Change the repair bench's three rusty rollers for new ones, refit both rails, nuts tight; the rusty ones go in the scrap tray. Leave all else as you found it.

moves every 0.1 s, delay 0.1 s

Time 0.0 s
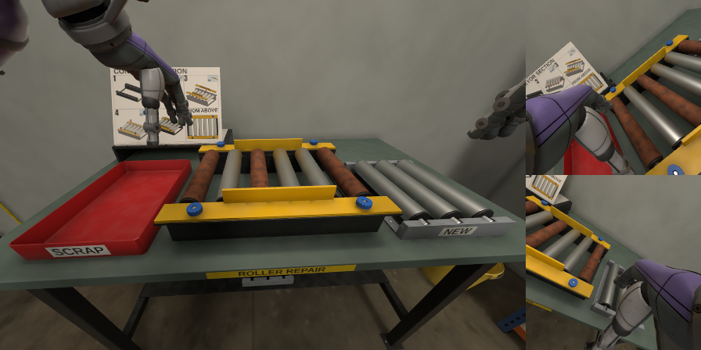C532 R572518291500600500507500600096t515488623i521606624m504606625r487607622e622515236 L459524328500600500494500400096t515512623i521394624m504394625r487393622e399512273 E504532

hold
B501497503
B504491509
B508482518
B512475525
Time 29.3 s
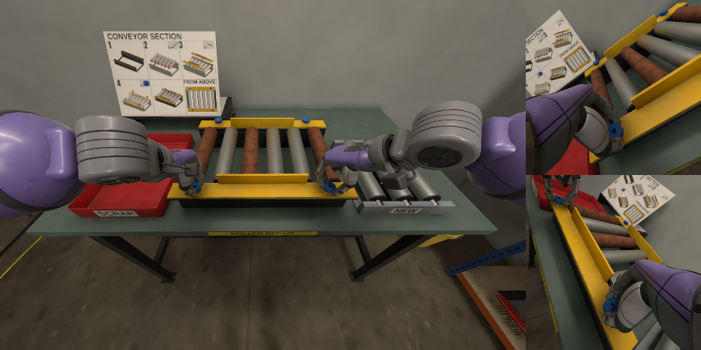C547 R541583318500600500439499579019t516529624i524563626m505563625r490542556e620532257 L459583317500600500504500400019t515471624i524437626m505437625r490457556e389533267 E500547

R500493499500493500500 L500493499500494500500
R500488499 L500487499500497500500
R500484500 L500484500
R500488500 L500488500
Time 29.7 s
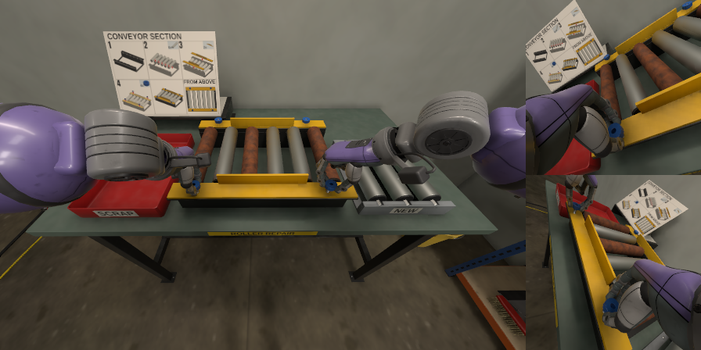C547 R541579317500600501427499569019t516529624i524563626m505563625r490542556e620532257 L459580316500600500520500402019t515471624i524437625m505437625r490457556e391532270 E500547

R500495500499500500500
R500500500
Rt500519494i498488496r500501500
R501501500 L499500500
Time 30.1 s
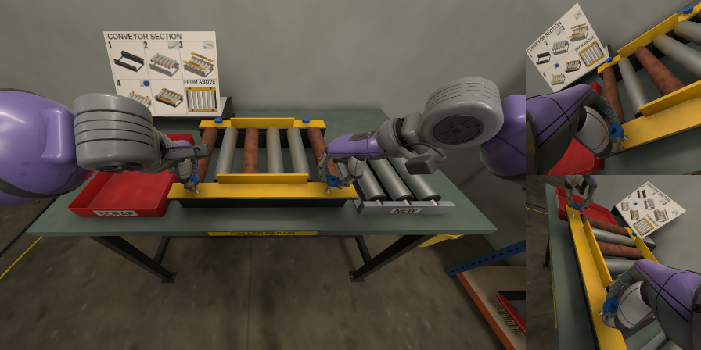C547 R541576318500600500427500569019t516529624i524563626m505563625r490542556e620531257 L459577316500600500520500402019t515471624i524437625m505437625r490457556e391531270 E500547

R508500500500502500500 L493500500
R518500500500504500500 L483500500500501500500
R533500500500507500500 L466500500500502500500e478496466
R548500500500511500500 L451500500500503500500e472495450
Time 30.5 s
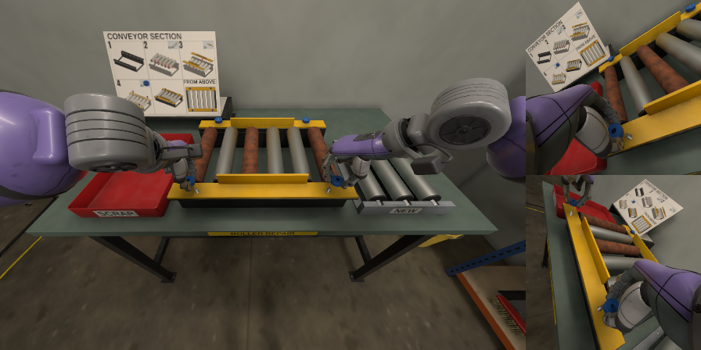C547 R545577318500600500429500571019t515529624i524563625m505563625r490543556e621531254 L456577316500600500520500402019t515471624i524437625m505437625r490457556e389531267 E500547

R558500500500513500500 L441500500500503500500
R563501502500515500500 L437501501500502500500
R565504504500516500500 L435503504500501500500
R565505507500517500500 L434504506
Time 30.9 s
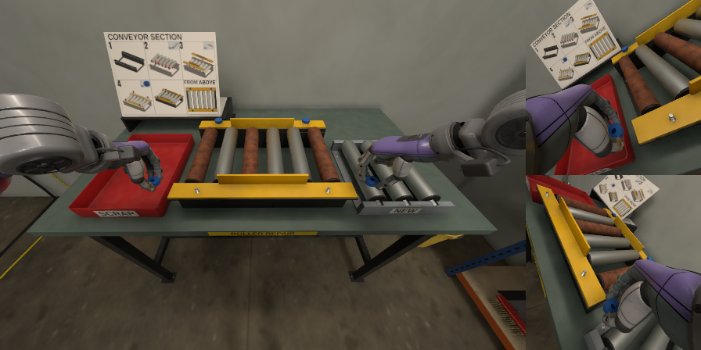C547 R568577318499600500443499582019t515529624i524563625m505563625r490543556e626530238 L433578317500600500516500401019t515471624i524437625m505437625r490457556e378530244 E500547

R565507509500518499500 L434506508500500500500
R563508510500519499500 L436507509
R564508510500519499500 L436508510500499500500
R564508510500519499500 L436508510t500479493
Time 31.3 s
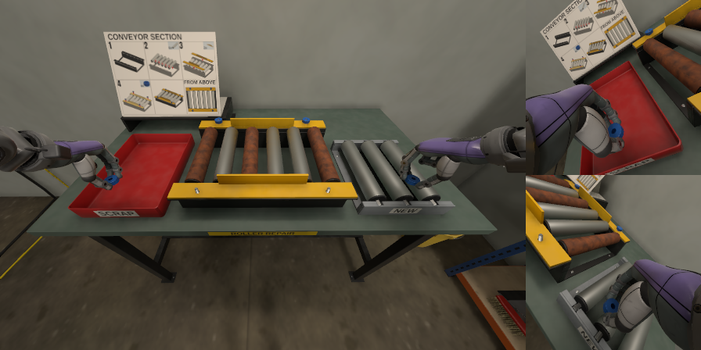C547 R595580322499600500466499594019t515529624i524563625m505563625r490543556e627529229 L405580320500600500515500401019t515471624i524437625m505437625r490457556e375529228 E500547

R564508510500519500500 L436508510
R562509511500519500500 L438508510501499501500
R560513510500518499500 L440512509501498501500
R555518510500516499500 L445519508
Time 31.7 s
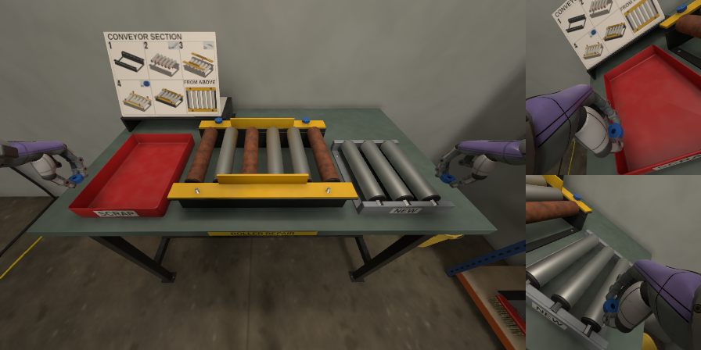C547 R623583326499600500494500600019t515529624i524563625m505563625r490543556e627529228 L378583324500600500517500401019t514471624i524437625m505437625r490457556e375529226 E500547

R544528508500513499500 L456528507
R532536506500510499500 L468536505
R518540503500506499500 L482540503
R509540502501503499500 L491540502500499500500
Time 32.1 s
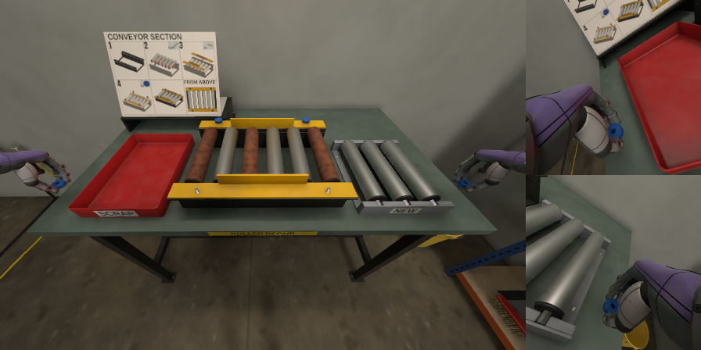C547 R641592329499600500512500599019t515529624i524563625m505563625r490543556e627532234 L360592326500600500518500402019t514471624i524437625m505437625r490457556e375531231 E500547

R502533501 L497532501
R500523501e500501508 L500523500
R499512500500500500500e500499507 L500512499t501486497i498510497m501507498e500500503
R500502501e500499503
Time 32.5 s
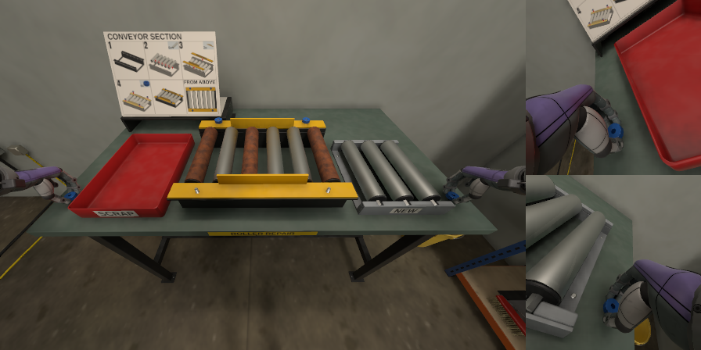C547 R644608330500600500516500599019t515529624i524563625m505563625r490543556e626534238 L356608327500600500519500402019t514471624i524438625m505437625r490457556e376534235 E500547

Re500501501 Lt502484496m500508497
Rt503520494 L501501500t502483495i499509497m500507497
hold
Rt502515495i499492497m500493497 Lt502488497i499507498m500505498
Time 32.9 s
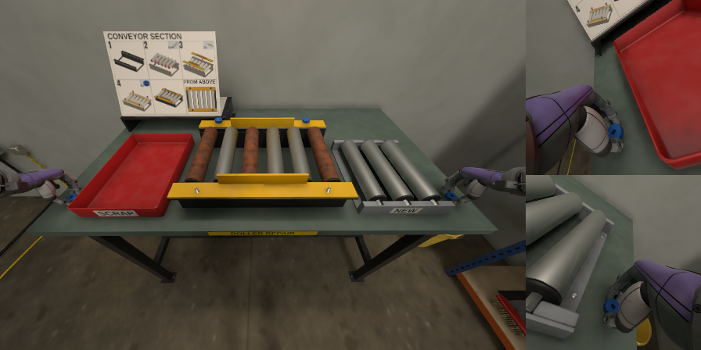C547 R644608330500600501516500599019t514528624i524562625m505563625r490543556e626534238 L356608327500600500519500402020t514473624i524438625m506437625r490457556e376534236 E500547

Rt500505499i500497499m500498499 Lt501496499i499502499m500502499
Rt499500500i500501500m500501500 Lt500501500i499499500m499500500
Rt499499500m500501500 Lt500501500i499499500m500499500
Rt500499500i500502500m500502500 Lt500502500i500498500m500498500
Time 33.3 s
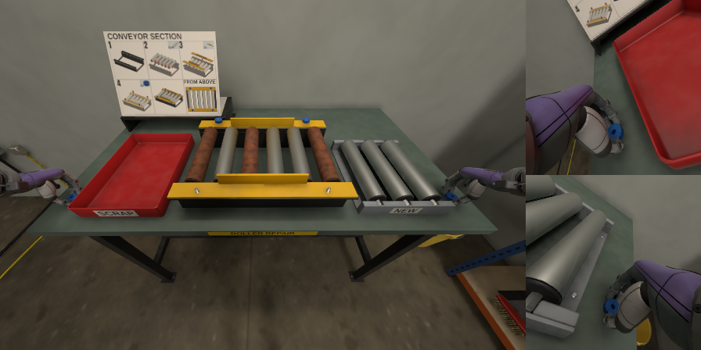C547 R644608330500600501516500599021t515527624i524563625m505564625r490543556e626534238 L356608327500600500519500402022t514474624i524437625m506436625r490457556e376534236 E500547

Rt500498500i500503500m500502500 Lt500502500i500498500m500497500
Rt500495500i500508500m500507500r500499501 Lt500506500i500493500m500493500r500501502
Rt500493500i499510500m500509500r500499505 Lt501507500i500490500m500491500r500501505
Rt501493500i499510500m501508500r500499505 Lt502507500i500490500m500492500r500501505
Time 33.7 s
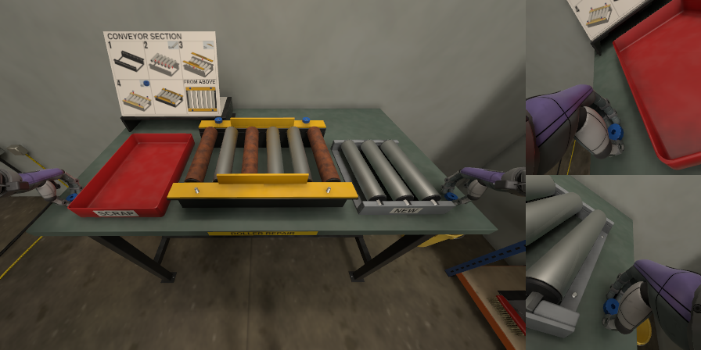C547 R644608330500600500516500599027t514525624i524566625m505567625r490543556e626534238 L356608327500600500519500402028t514476624i524434625m506433625r490457556e376534236 E500547

Rt501495500m501506500r500499505 Li500493500m500494500r500501506
R500500500t501498500r500499505 L500499500r500501505
R500493500t500504500m500501500r500499505 L500492500t500497500i500500499m501500500r500501505
R500483501t501513499i500496500m500495500r500499501 L501482501t500490499i500504499m500504499r500501502
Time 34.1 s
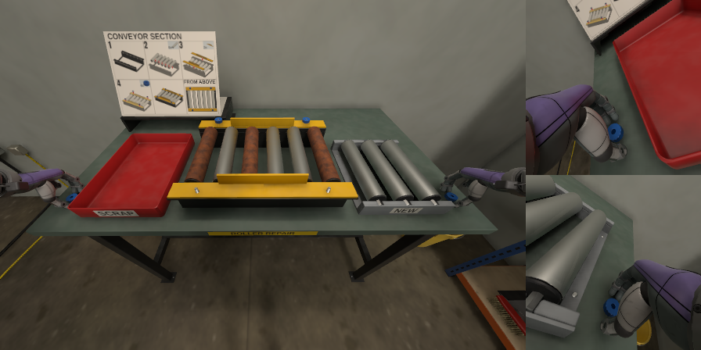C547 R644608330500600500516500599042t515518624i523575625m506575625r490541563e626534238 L356608327500600500519500402043t515482624i524424625m506424625r490459563e376534236 E500547

R497467501t501521496i500491499m500490498r500500497 L504467501t501482497i499508499m500508498r500500498
R490455500t502521494i500489498m500489497r500500497 L509456500500501500500t499500500i500500501m500501500r500500501
R478452499500499500500t499493502i501502501m500501501r500500502 L522452499t500502501i500499501m500500501r500500501
R464459498t499484503i501505501m500506502 L535458499500502500500t499509502m500498502
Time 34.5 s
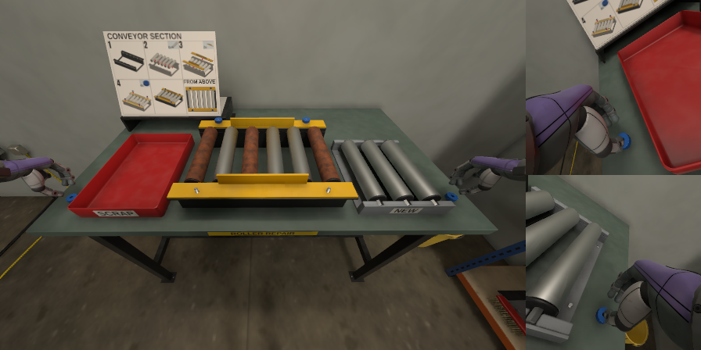C547 R643595330500600501516500599014t516538621i523567624m506566623r490541562e627531234 L358596327500600500518500402026t516470623i523429625m506430624r490460564e375531232 E500547

R451470498499498500500 L549470499500502500500i500501500m500499501
R441480498499497500500t500493501 L559481499499503500500t500503500
R436488498500497500500 L564488498499503500500
R436492498500497500500 L565491498
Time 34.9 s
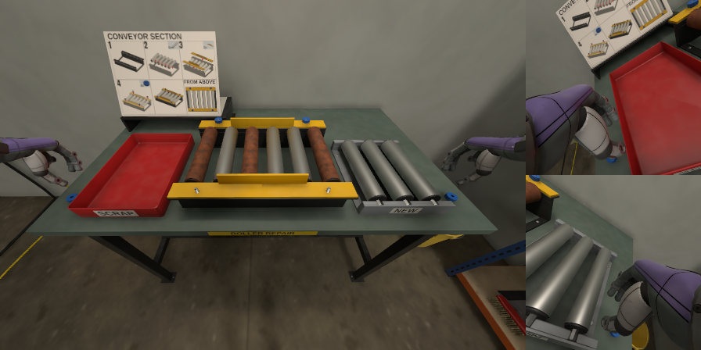C547 R623582329500600500513500599035t515522624i524572625m506572625r490540566e627530230 L378582326500600500515500401036t515479625i523428625m506427626r490460566e375529228 E500547

R435493498500497501500 L565493498500503499500
R435493498500497501500 L565493499500503499500
R435492498500497501500 L565493498499503500500e503500526
R434492497499497500500 L567493498499503500500e505498532
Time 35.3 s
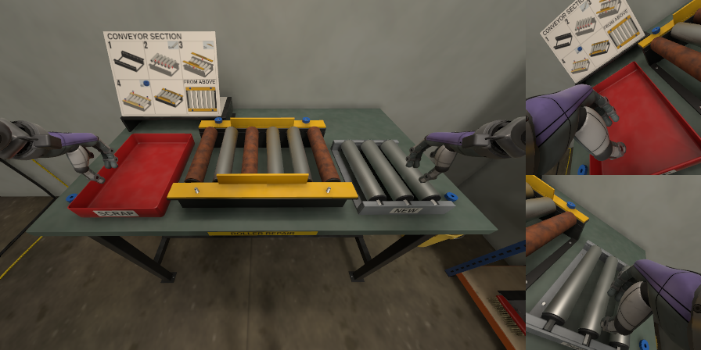C547 R595578328500600501509499600036t515521624i524572625m506572625r490540566e627530235 L405578326500600500512500401036t515479624i523428625m506427626r490460566e375530233 E500547

R434492498499497500500e490498538 L567492498500503499500e508498537
R434492498500497500500e487497543 L566493498500503499500e513498541
R434491498500497500500e482498546 L566492498500503500500e517497548
R436493498e476498550 L564493498499503500500
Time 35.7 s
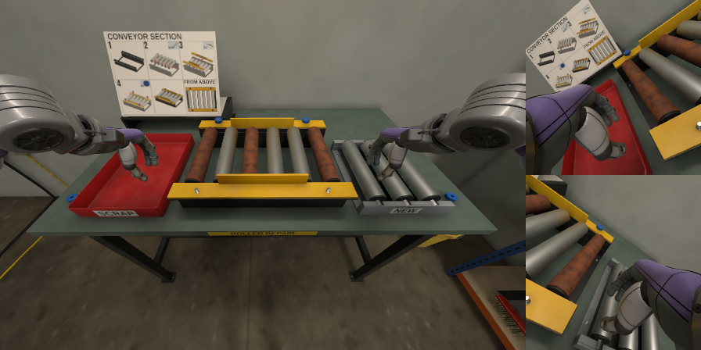C547 R567575327500600501505499600036t515521624i524572625m506572625r490540566e623530251 L433575325500600500507500400036t515479624i523428625m506427626r490460566e379529249 E500547

R436493498500497500500e472496550 L564492498500503500500
R436492498e466495550 L564492499500503499500
R439495497500497500500e462497547 L561496498
R446499498e463498540 L554500498500502500500
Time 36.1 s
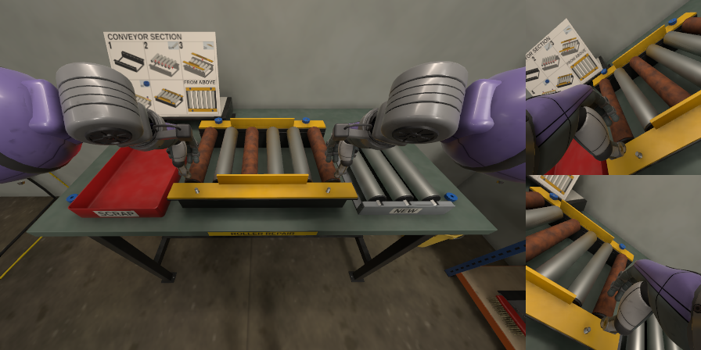C547 R540572325500600500502500600036t515521624i524572625m506572625r490540566e610528272 L461572324500600500503500400036t515479624i523428625m506427626r490460566e391527270 E500547

R463514498500498501500 L537514498500502500500
R479526499 L521526499
R492528500 L508528500
R498521500 L502522500
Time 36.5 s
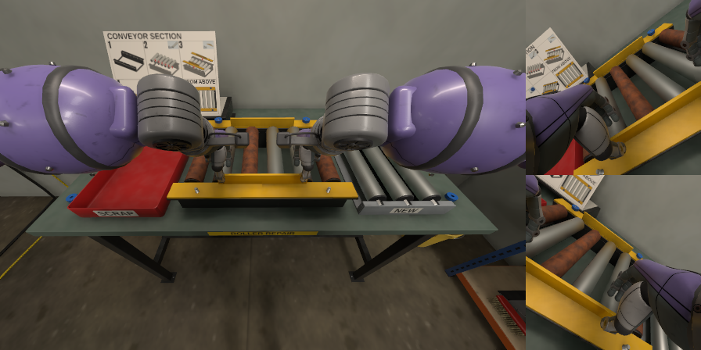C547 R523576324500600500499500600036t515521624i524572625m506572625r490540566e598530284 L477577324500600500502500400036t515479624i523428625m506427626r490460566e403529283 E500547

R500512500 L500512499
hold
hold
hold
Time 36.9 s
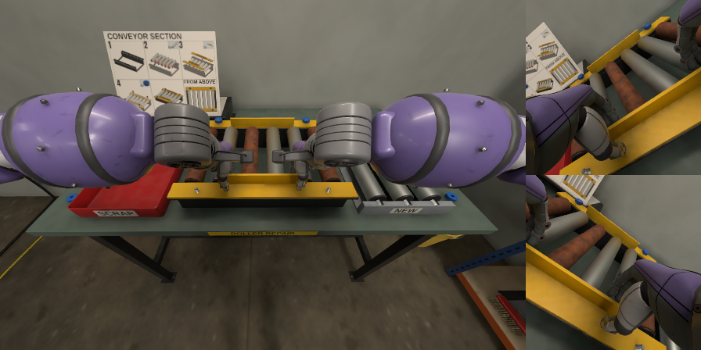C547 R522582324499600500499500600036t515521624i524572625m506572625r490540566e598534284 L478583323500600500501500400036t515479624i523428625m506427626r490460566e404533283 E500547

Rt500506500i500496500m500496500 Lt500495500i500505500m500506499
hold
Rt500506500i500496500m500496500 Lt500495500i500505500m500506500
Rt500505500i500496500m500496500 Lt500496500i500505500m500505500
Rt500504500m500496500 Lt500496500i500505500m500505500
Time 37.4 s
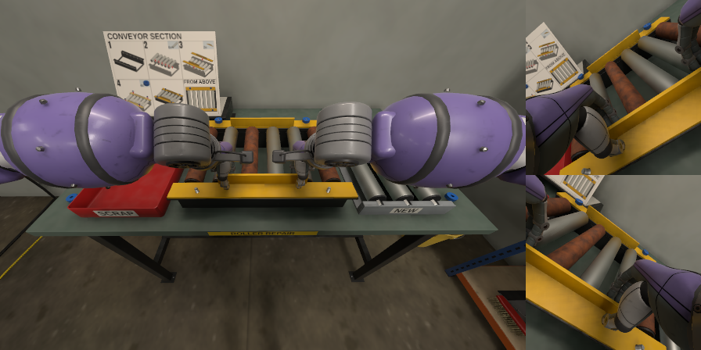C547 R522582324499600500499500600027t515527625i524568625m506568625r490540566e598534284 L478583323500600500501500400026t515474624i523433625m506433625r490460566e404533283 E500547

Rt500504500i500496500m500496500 Lt500496500i500505500m500505500
Rt500504500i500496500m500495500 Lt500496500i500505500m500505500
Rt499504500i500496500m500496500 Lt500496500i500505500m500505500
Rt499505500i500496500m500495500 Lt500496500i500505500m500505500
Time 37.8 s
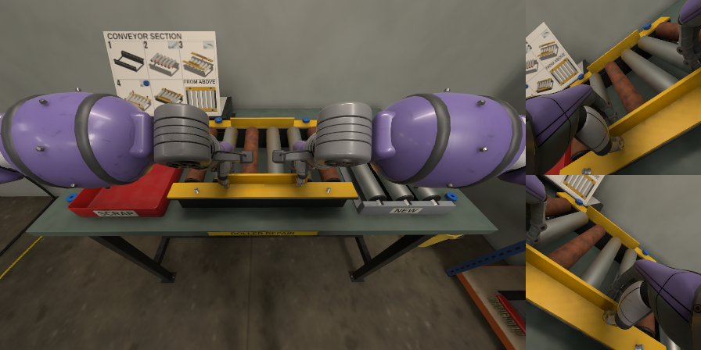C547 R522582324499600500499500600016t516532625i524564625m506563625r490540566e598534284 L478583323500600500501500400016t515470624i523439625m506439625r490460566e404533283 E500547

Rt500505500i500496500m500495500 Lt500496500i500505500m500505500
Rt500505500i500496500m500495500 Lt500496500i500505500m500503500
Rt500503500i500496500m500495500 L500500500t500496500i500501500m500500499
Rt500500499i500496500m500495500 Lt500495500i500499499
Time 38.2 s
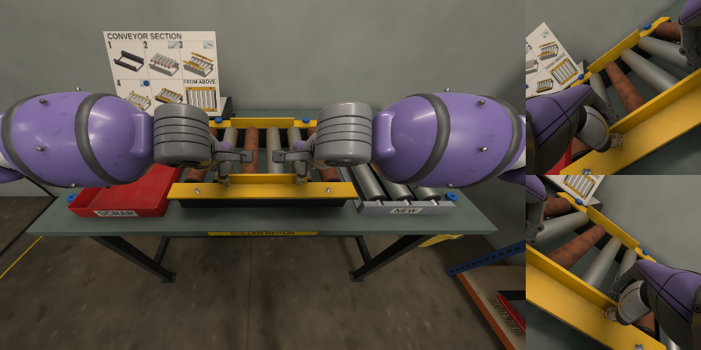C547 R522582324499600500499500600006t515537625i524559625m506557625r490540566e598534284 L478583324500600500501500400006t515465624i524444626m507444626r490460566e404533283 E500547

Ri500496500m500500499 Lt500495500m500499500
Ri500495500m500501499 Lt501490496i499508497m499506498
Rt500501500i500499500m500498500 Lt504469484i496520493m498517492r500500497
Rt503523491i497490495m499488495r500500499 Lt508453467i493529486m498525484
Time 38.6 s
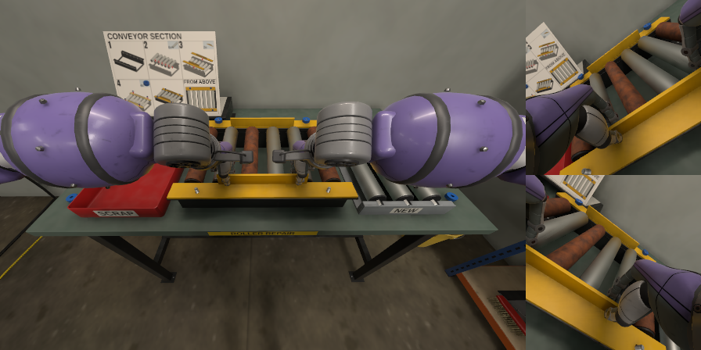C547 R522582324499600500499500600005t515536624i524555626m506556625r490540566e598534284 L478583323500600500501500400003t515461625i524444625m506444625r490460566e404533283 E500547

R500500499t506542476i495480489m498478488r500500497 Lt509450461i492530483m500526482r500500497
Rt510552461i493473484m497473481 Lt509449460r500500497
Rr500500497
R500496500t510550462i495473484m497473481r500500497 L500496500t508450461i492530482r500500497
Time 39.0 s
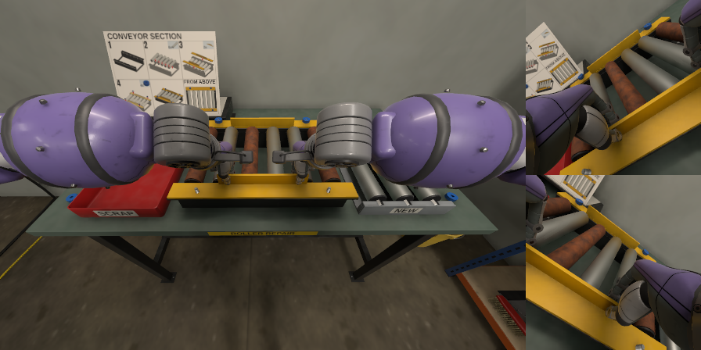C547 R522582324499600500499500600000t514539623i522554625m506554625r490540563e598534284 L478583324500600500501500400000t516460624i524446626m506446624r490460562e404533283 E500547

R500490500 L500491500r500499497
R500482500r500500497 L500482500
R500475500e499484501 L500475499r500499498
R500473500r500501497 L500473500
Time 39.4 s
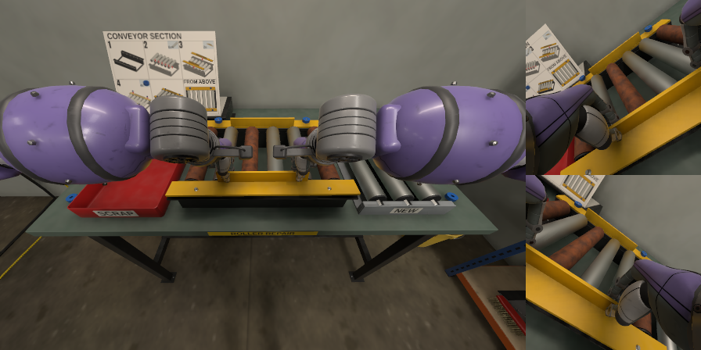C547 R522579324499600500499500600000t515540623i523554625m507554625r490540560e598532284 L478580324500600500501500400000t516460624i524446626m506446624r490459558e404531283 E500547

R500476500 L500477500r500499498
R500485500 L500484500
R500492500m497472480r500501499
hold
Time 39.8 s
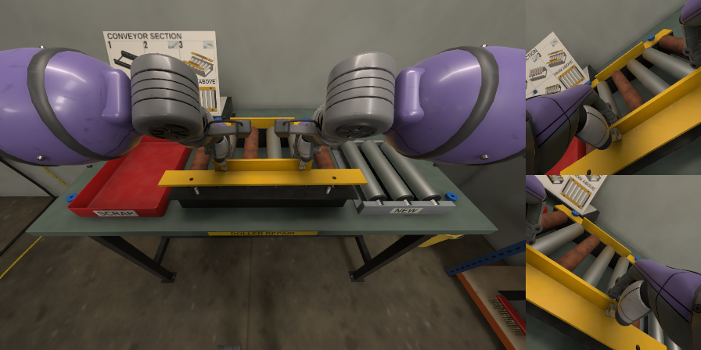C547 R522569324499600501499499600000t515540623i523554625m507554625r490541557e598527284 L478570324500600500501500400000t516460624i524446626m506446624r490458556e404527283 E500547

hold
Rr500501499
B507500500
B520500500
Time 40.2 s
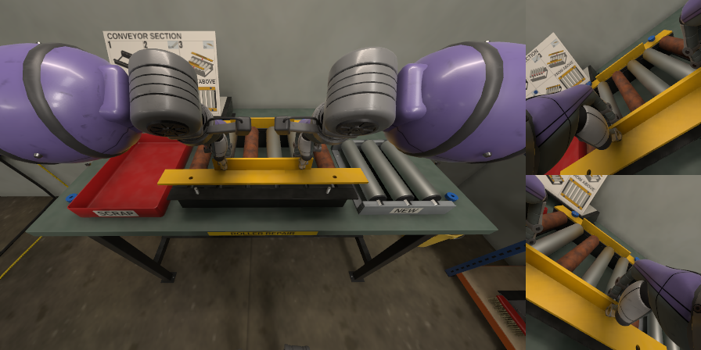C547 R522569324499600500499500600000t515540623i523554625m506554625r490543556e598527284 L478570324500600500501500400000t516460624i524446626m506446624r490458556e404527283 E500547

B535500500
R500502505 B547500500
B556500500
B561501500
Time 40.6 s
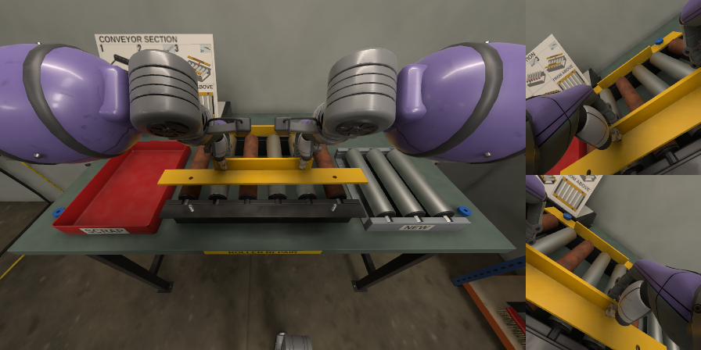C547 R522569324499600501499499600000t515540623i523554625m506554625r490543556e598527285 L478570324500600500501500400000t516460624i524446626m506446624r490458556e404527283 E500547

B563501500
B560500500
B554500500
Rt509549463 B543500501
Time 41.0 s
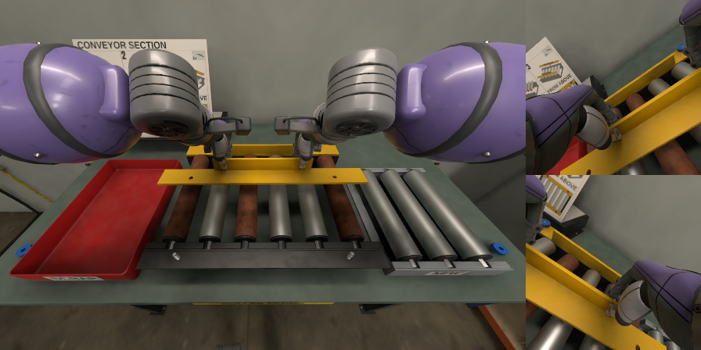C548 R522569324499600500499500600000t515540623i523554625m506554625r490543556e598526281 L478570323500600500501500400000t516460624i524446626m506446624r490458556e404526280 E500547

B532500501
B517500500
hold
hold
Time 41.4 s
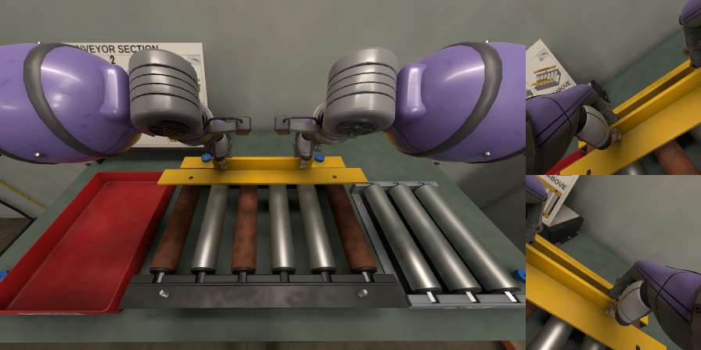C548 R522569324499600500499500600000t515540623i523554625m506554625r490543556e598526283 L478570323500600499501499400000t516460624i524446626m506446624r490458556e404526282 E500547

hold
hold
hold
Lt507451462m498525483r500499500
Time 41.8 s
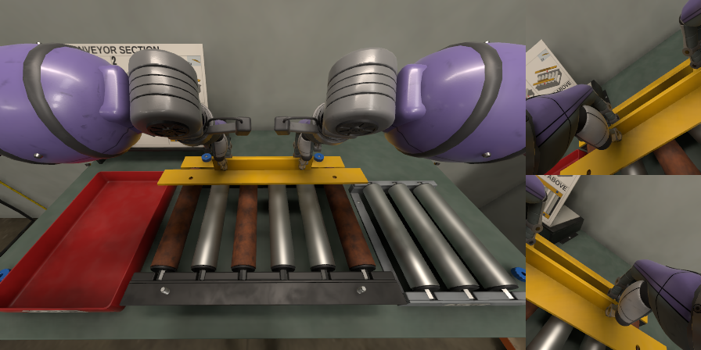C547 R522569324499600500499500600000t515540623i523553625m506554625r490543556e598527284 L478570324500600500501500400000t516460624i524446626m506446624r490458556e404527283 E500547

hold
hold
hold
R507499506 L507499506
R515499513 L515499513
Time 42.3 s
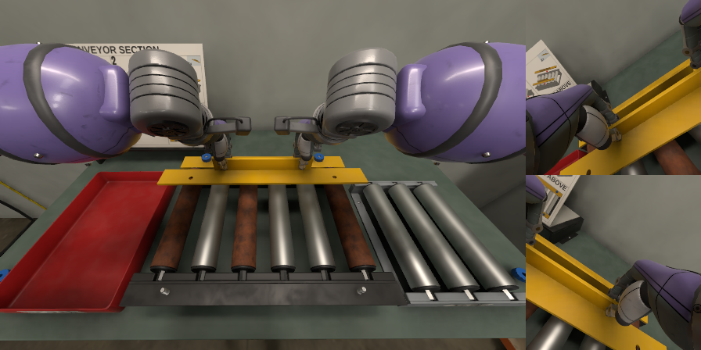C547 R522569324499600500499500600000t515540623i523554625m506554625r490543556e598527284 L478570324500600500501500400000t516460623i524446626m506446624r490457556e404527283 E500547

R529499524 L529498524
R540498534 L540498535
R547498542 L548498542e549498526
R547498546 L547498546e552495522
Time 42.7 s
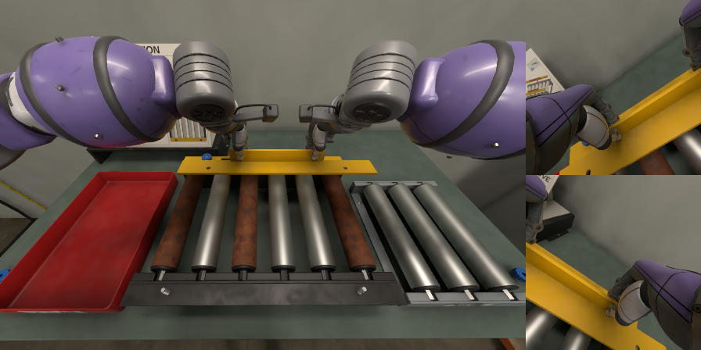C547 R531569332500600500499500600000t515540623i523554625m506554625r490543556e604528279 L487569331500600499501499400000t516460623i524446626m506446624r490457556e416527291 E500547

R537498553 L537497554
R525499560e486499514 L525499561
R510508557t508549464i494474485m497472479e478502521 L511509558
R502517551e474507523 L503519551
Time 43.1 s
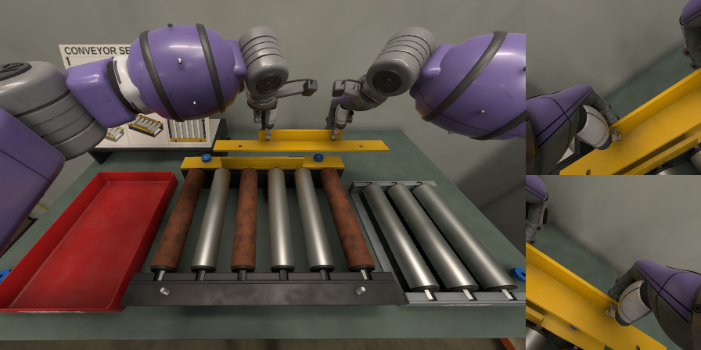C547 R549569356499600500499500600000t515540623i523554625m506554625r490543556e604529279 L504569356500600499501499400000t516460623i524446626m506446624r490457556e436526299 E500547

R499535532e480516517 L499535533
R499547514e491520506 L499546515
R499553504e495523502 L499552504
R498551501e496522500 L499551501
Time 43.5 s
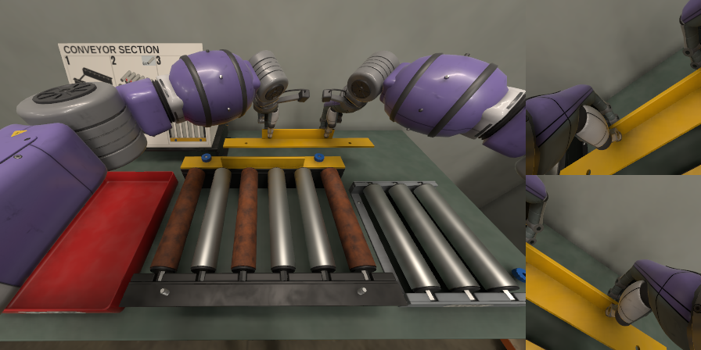C547 R550582371499600500499500600000t515540623i523554625m506554625r490543556e596534285 L506583370500600499501499400000t516460623i524446626m506446624r490457556e445533300 E500547

R498541499 L498541500
R498528499 L499529500
R499520499 L499520500
R500515499 L500516499
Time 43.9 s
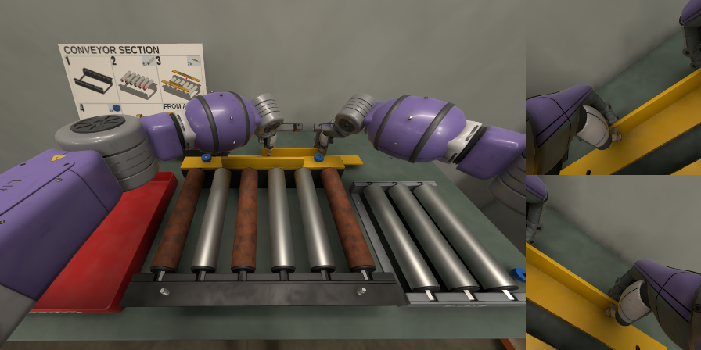C547 R550600371499600500499500600000t515540623i523554625m506554625r490543556e595542285 L505601371500600500501500400000t516460623i524446626m506446624r490457556e447543299 E500547

R500508499 L500509499
hold
R499499500
hold
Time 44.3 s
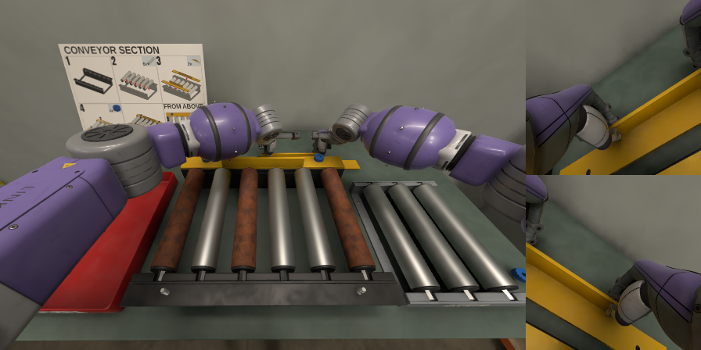C547 R550605371499600501499499600000t515540623i523554625m506554625r490543556e594544285 L505605371500600500501500400000t516460623i524446626m506446624r490457556e447545299 E500547

R500500500t505539477i495480490m498477485 L500500500t504459475i494524487m499520488
Rt501515495i499493497m499492496 Lt500485494i498509497m500507497
Rt500499500i499500500m500501500 Lt500501500i500499500m500499500
Ri499502500 Lt500501500i500499500
Rt500499499i499502500m500502500 Lt500501500i500498500m500498500
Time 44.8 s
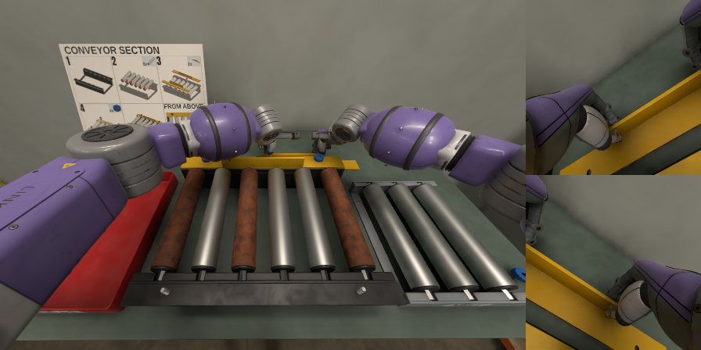C547 R550605371499600501499499600002t515538624i524554625m506554625r490543556e594544285 L505605371500600500501500400002t515462624i524446626m506445625r490457556e447545299 E500547

Rt500499499i500502499m500502499 Li500498500m500498500
Rt500496500i500505500m500506500r500499502 Lt500504500i500493500m500494500r500501501
Rt500489500i500511500m500511500r500499505 Lt500511500i500489500m500489500r500501505
Rt500485501i500516501m500515501r500497506 Lt500516500i500485499m500485500r500503506
